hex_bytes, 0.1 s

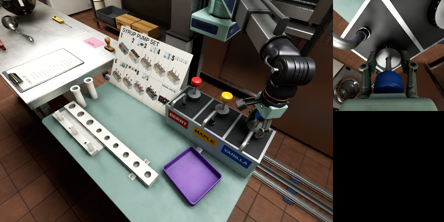R 311 481 361, 0 100 0, -16 0 99, 51. Base. Camera 634, 1 75 66, 100 -2 0

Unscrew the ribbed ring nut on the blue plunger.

800800800800801529956800800800
